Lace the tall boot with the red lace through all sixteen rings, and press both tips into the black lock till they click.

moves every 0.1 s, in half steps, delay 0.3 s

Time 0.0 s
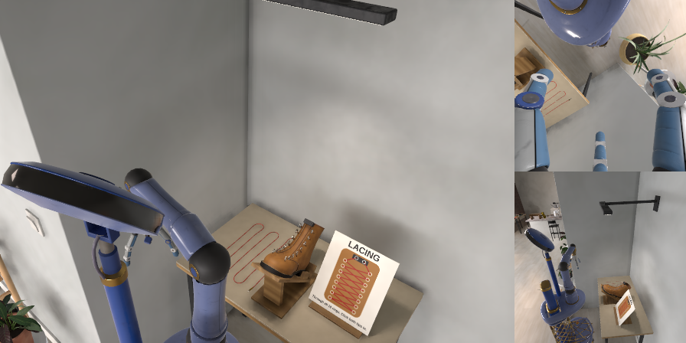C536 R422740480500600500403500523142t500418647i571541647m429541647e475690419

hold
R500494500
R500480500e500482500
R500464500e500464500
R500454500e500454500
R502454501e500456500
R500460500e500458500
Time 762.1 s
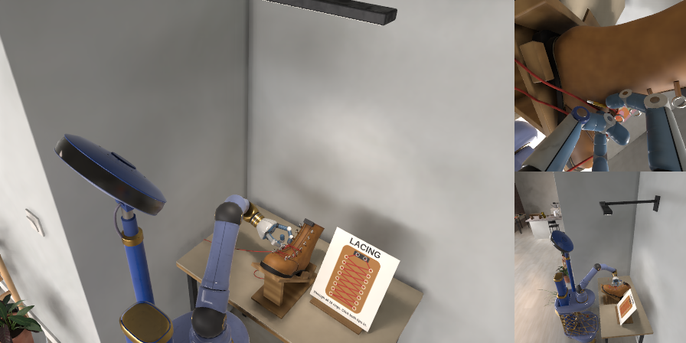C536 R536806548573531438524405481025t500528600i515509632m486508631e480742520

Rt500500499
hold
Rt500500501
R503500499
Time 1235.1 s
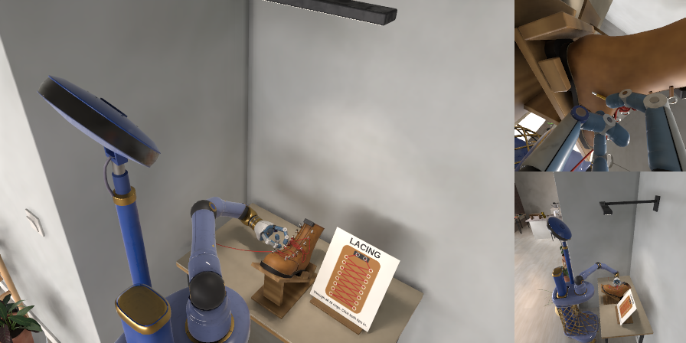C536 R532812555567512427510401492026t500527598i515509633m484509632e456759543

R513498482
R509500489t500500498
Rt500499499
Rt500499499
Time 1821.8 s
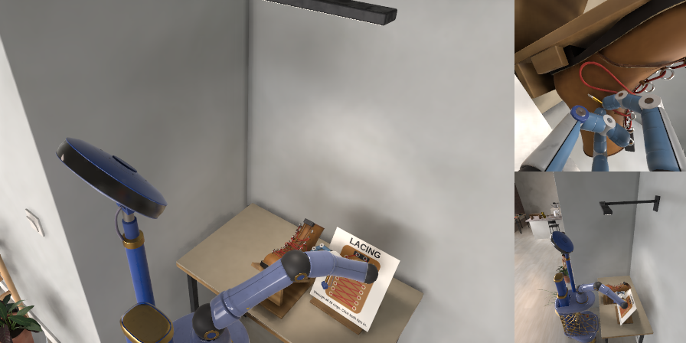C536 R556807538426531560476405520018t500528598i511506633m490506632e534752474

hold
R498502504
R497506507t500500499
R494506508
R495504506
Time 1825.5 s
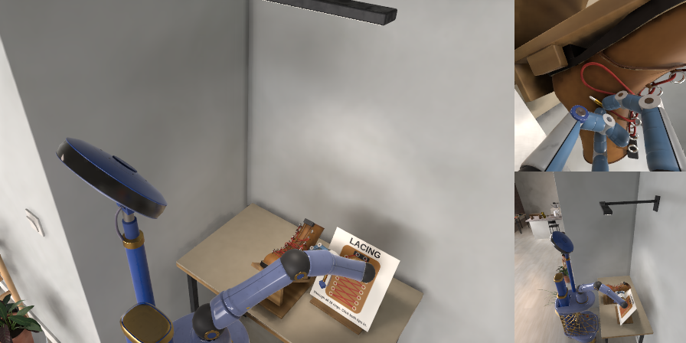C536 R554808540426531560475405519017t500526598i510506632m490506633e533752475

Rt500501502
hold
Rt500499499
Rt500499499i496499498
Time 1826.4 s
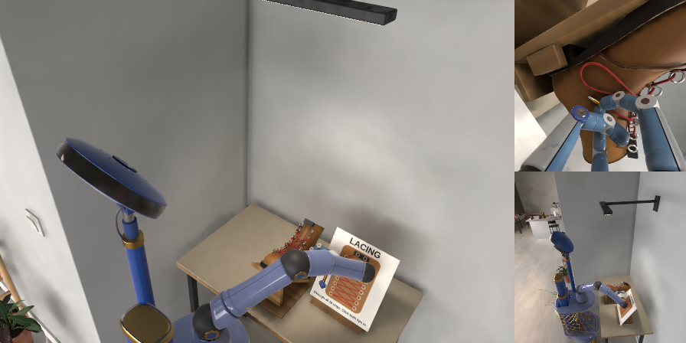C536 R554808540426531560475405519013t500527599i508504633m492503633e533752475

R497500503
hold
hold
hold
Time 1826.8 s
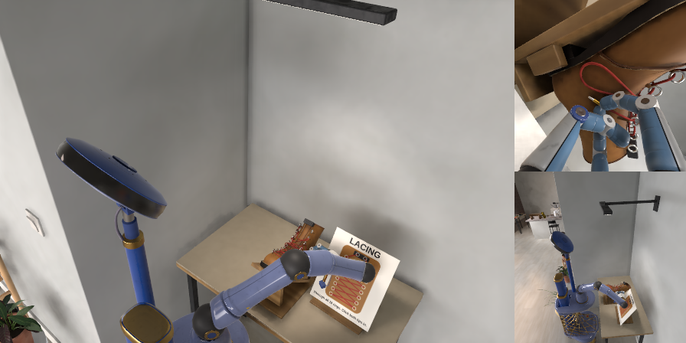C536 R554808540426531560475405519013t500527598i508503633m492503633e533752475

hold
R497502503
hold
hold
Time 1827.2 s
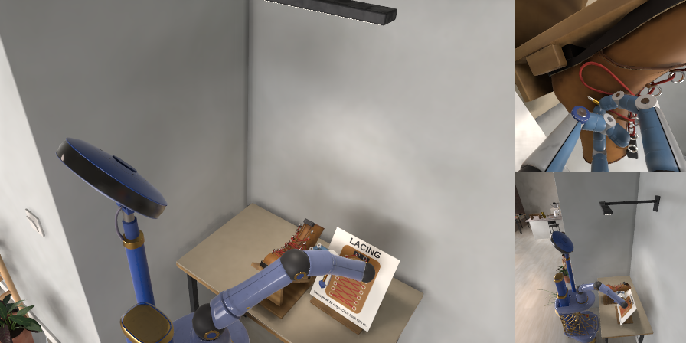C536 R554808540426531560475405519013t500527597i508503632m492503633e533752475

R499500502
R502498501t500500501i498500499
R503496497t500500502
R506494496t500501502
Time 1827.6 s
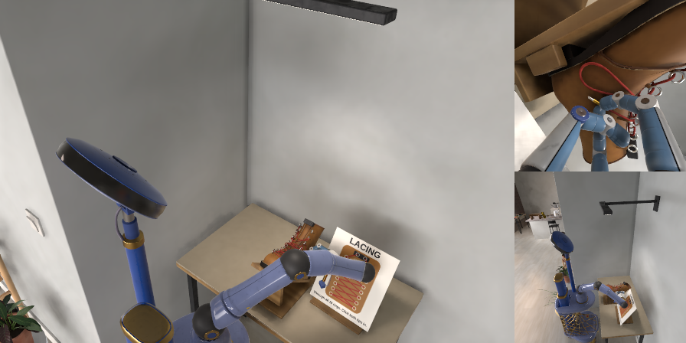C536 R554808540426531560475405519013t500527597i508503632m492503633e533752475

R507492494i497500499
R507492494t500500498
R504494495t500499499
hold
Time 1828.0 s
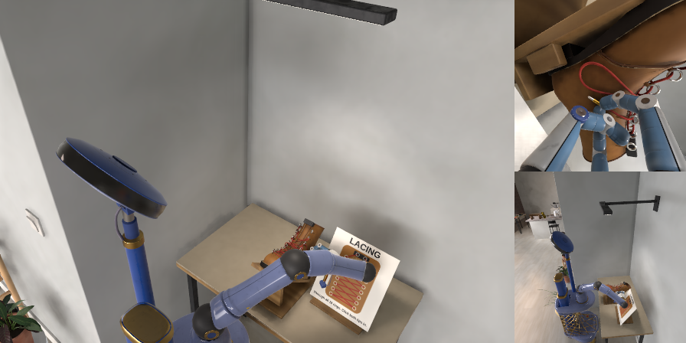C536 R555807539427531560475405519014t500527600i508503632m492503632e533752475

hold
hold
hold
R504484491492502488500
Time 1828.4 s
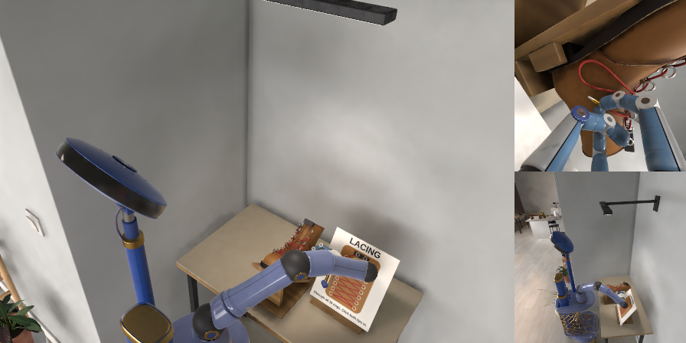C536 R556806538427531560475405519013t500527599i508503632m492503632e533752474

R507466479482504472500
R509450471473506457500
R511442466468508450500
R514436458464508449500
R516436450462508452500
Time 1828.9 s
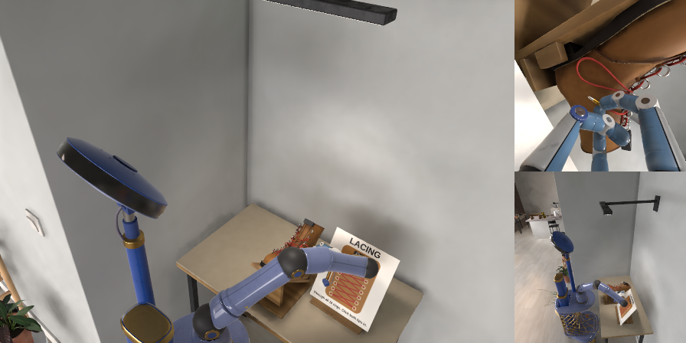C536 R557802536433546558464411528013t500527599i508503633m492503632e525742473

R520438441461508460500
R523440434460508467500
R525442430459508469500
R526440428460508467500
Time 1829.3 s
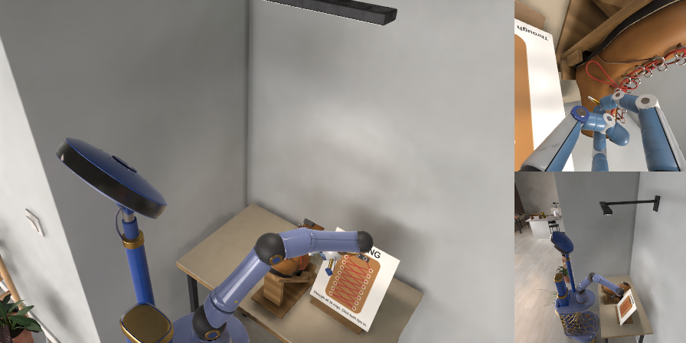C536 R560790526459579545439439551013t500527599i508503633m492503632e509729472

R523442429459506469500
R526442428459508469500
R528446429467508472500
R529448425474508475500
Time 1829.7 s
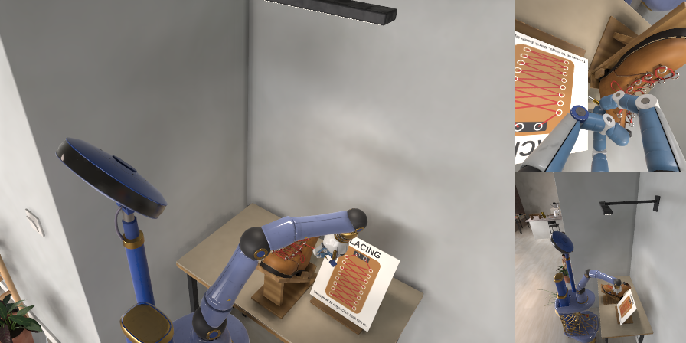C536 R566778510482596522432472568013t500527599i508503633m492503632e500725471

R532452424484508477500
R533454423494510480500
R533454421499510482500
R535454422499510482500
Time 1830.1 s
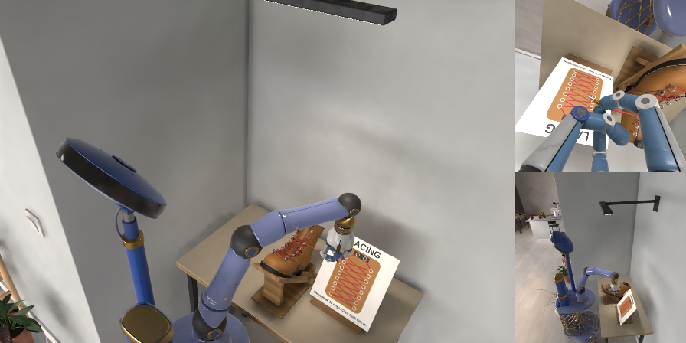C536 R573766493503600502434501575013t500527599i509503633m492503632e495722469

R535456422499508482500
R533456421499508482500
R533454421501510483500
R535454422499510482500
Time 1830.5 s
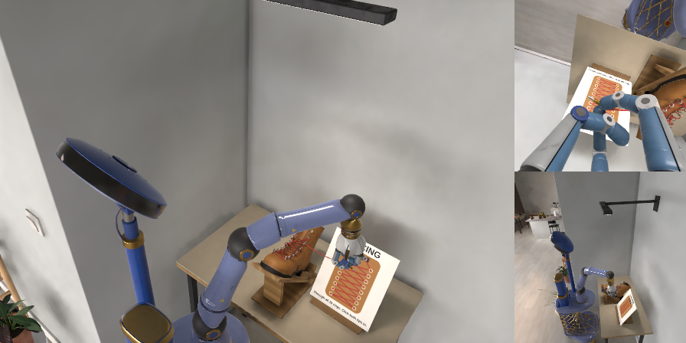C536 R580757477516599500441510580013t500527599i509503633m493503632e494722465

R533458421499510482500
R530458419499510482500
R527462416497512481500
R524466412496514480500
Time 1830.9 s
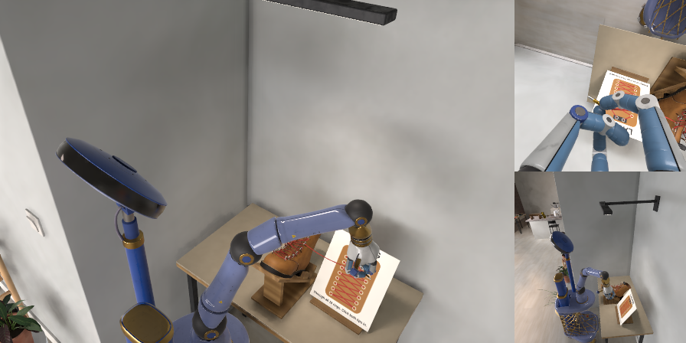C536 R588747460528596499448516584013t500527599i509503633m492503632e497723461

R520468411494514480500
R519470414495514482500
R516474430496512485500
R511482450496508489500
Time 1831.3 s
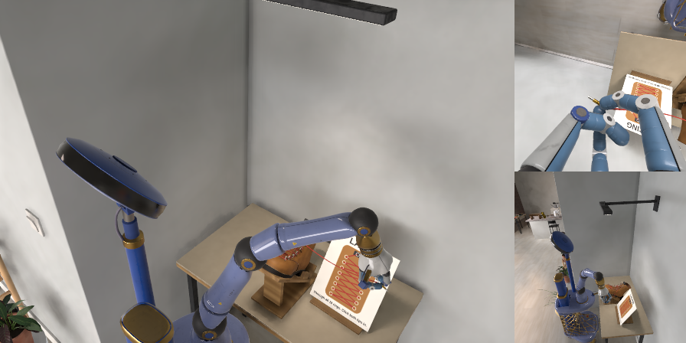C536 R593739441541591495458524588013t500527599i509503633m492503633e500724457

R505490474496504494500
hold
hold
hold
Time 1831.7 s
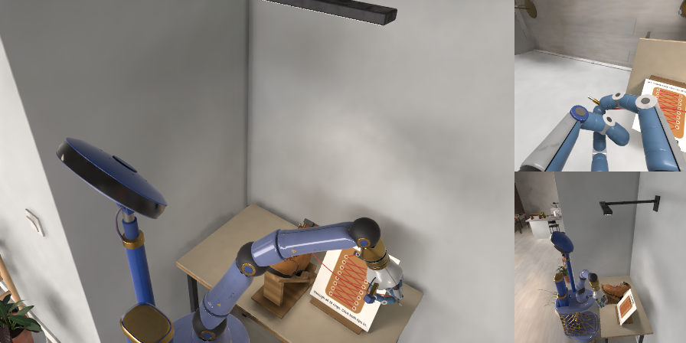C536 R596734428548587489467530590013t500527599i509503633m492503633e501724454

hold
hold
hold
hold
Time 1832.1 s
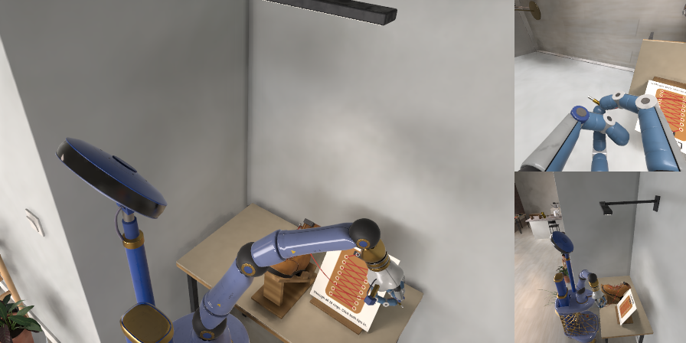C536 R597734428549587488467531589013t500527599i509503633m492503633e501724454

hold
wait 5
R503494484500502496500
R505488469498506490500
R507486459496508489500
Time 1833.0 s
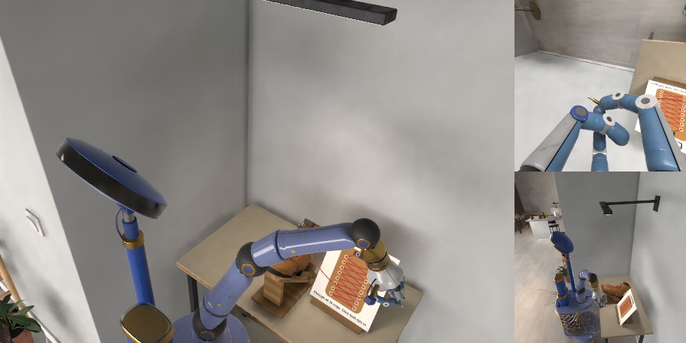C536 R596734428549587488467531589013t500527599i509503633m492503633e501724454

R507486459494508489500
R508486458495506487500
R505486459495506487500
R506488463496506489500
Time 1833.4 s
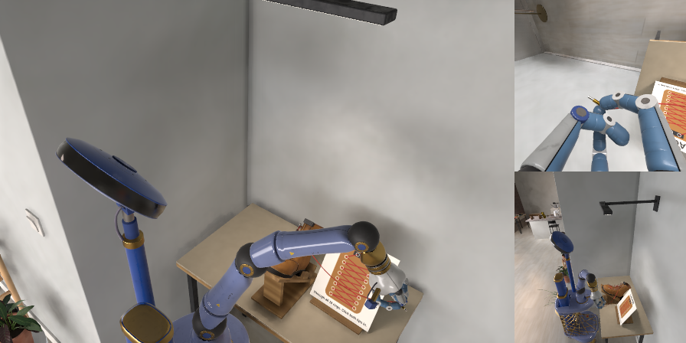C536 R598732421553583485473534590013t500527599i508503633m492503633e500724453

R507490470496506489500
R504492482
R501496494
hold
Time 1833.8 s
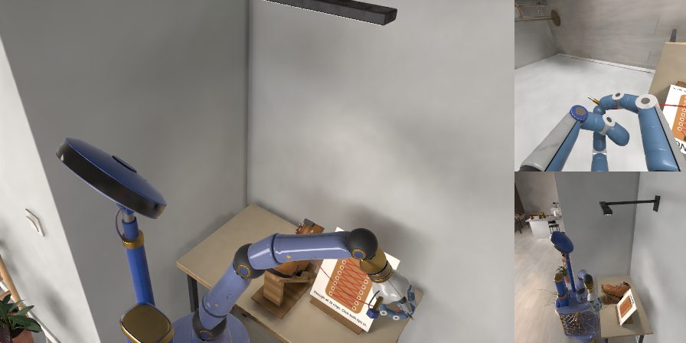C536 R599729413559578480480539590013t500527599i508503633m492503633e499724452

hold
hold
hold
hold
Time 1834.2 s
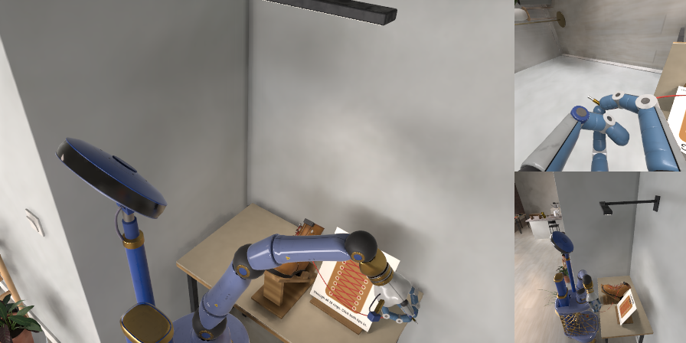C536 R600728411561577478482540590013t500527599i508503633m492503633e499724452

hold
hold
hold
hold
